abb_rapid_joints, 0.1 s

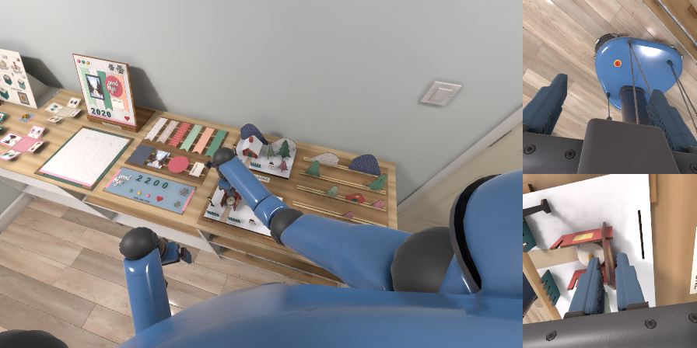R joints -25 29 61 0 -90 145, 554 9 89, -1 0 -100, 87 -50 -1, 18. L joints 4 -20 132 0 -112 -4, 299 232 156, 0 -1 -100, 0 -100 1, 94. Torso joints 786. Base. Camera 99 -15 898, 53 -12 -84, -22 -98 0
T_ROB_R: MoveAbsJ [-25.3,28.8,61.1,0.2,-90.1,145.3], vmax, fine, tool0;
T_ROB_R: g_MoveTo 17.9;
T_ROB_L: MoveAbsJ [4.5,-20.0,131.6,0.3,-111.7,-4.4], vmax, fine, tool0;
T_ROB_L: g_MoveTo 94.0;
Set_torso [785.9];
Set_base [0.0,0.0,0.0];

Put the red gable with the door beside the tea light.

T_ROB_R: MoveAbsJ [-25.3,28.7,63.4,0.2,-92.2,145.3], vmax, fine, tool0;
